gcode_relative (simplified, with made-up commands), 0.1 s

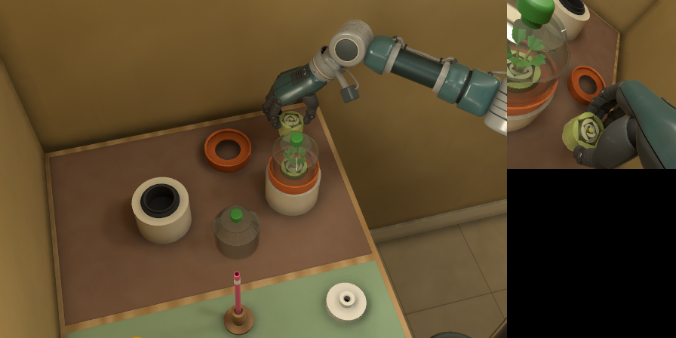R -93 -654 955, 0 1 -100, 61 -79 -1, 46, tips 15 16 124, 21 77 125, 4 77 125, -12 70 122, -27 72 109. Base. Camera 664 -286 2013, -48 -29 -83, -52 85 0

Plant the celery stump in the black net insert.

G91 G1 X12.4 Y-5.5 Z15.8 A0.0 B0.0 C-0.2 S30.6
